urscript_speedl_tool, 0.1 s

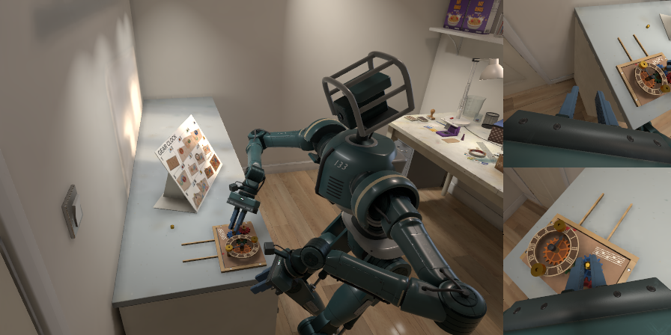R -48 786 960, -35 76 -55, -85 -1 53, 13. L 32 721 645, -64 74 21, 31 0 95, 32. Base. Camera 836, 1 49 87, 100 -2 0

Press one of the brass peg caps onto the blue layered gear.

speedl(in_tool([-0.006, 0.002, 0.006, 0.00, 0.00, 0.00]), a=5) # right
rq_move(255) # right
speedl(in_tool([0.000, 0.000, 0.000, 0.00, 0.00, 0.00]), a=5) # left
rq_move(181) # left
set_base([0.000, 0.000, 0.00])
